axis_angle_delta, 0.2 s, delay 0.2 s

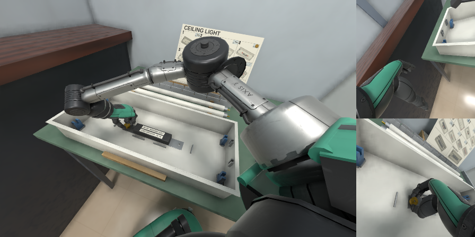R 536 -63 23, 0 -1 -100, 34 -94 0, 16, tips 11 31 124, 25 61 125, 7 63 126, -10 42 56, -22 42 51. L 461 285 141, 0 0 -100, -100 0 0, 96, tips 15 12 123, 21 -106 124, 4 -106 125, -13 -107 122, -28 -104 102. Base. Head -32 37. Camera 152 -45 427, 56 -42 -72, -52 -85 9

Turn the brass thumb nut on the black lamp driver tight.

right position: -0.1 -0.1 0.1; rotation: 0.00 0.01 -1.00 18.8; gripper: 0.0; thumb: 1.3 3.0 -1.3; index: -0.4 -1.5 -0.5; middle: -0.2 -1.7 -0.7; ring: 0.0 0.0 0.0; little: 0.1 -0.1 0.1
left position: -0.1 0.0 0.0
base: 0.0 0.0 0.0
head: 0.1 0.1
